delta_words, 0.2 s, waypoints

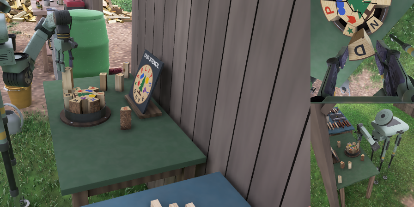R -436 516 1436, 0 100 0, -53 0 -85, 55. Base. Camera 775, 2 44 90, 100 -4 0

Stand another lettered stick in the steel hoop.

R right 5 down 3 near 11 cw 2 close 6 B499500500
